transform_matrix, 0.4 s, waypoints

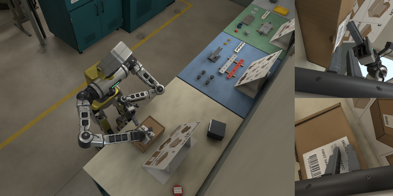R 494 -61 91, 14 63 -76, 98 -22 1, 16. L 368 -59 102, 92 -33 -19, 21 1 98, 13. Base. Camera 817 -606 1444, -33 47 -82, 77 64 6
right matrix: 0.162 0.976 0.144 0.494 0.747 -0.216 0.629 -0.061 0.645 0.006 -0.764 0.091; gripper: 0.016
left matrix: 0.326 0.208 0.922 0.368 0.942 0.006 -0.335 -0.059 -0.075 0.978 -0.194 0.102; gripper: 0.013
base: 0.000 0.000 0.000

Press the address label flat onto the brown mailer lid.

right matrix: 0.167 0.976 0.140 0.479 0.750 -0.218 0.624 -0.061 0.640 0.001 -0.768 0.102
left matrix: 0.172 0.204 0.964 0.374 0.982 0.039 -0.183 -0.018 -0.075 0.978 -0.193 0.116
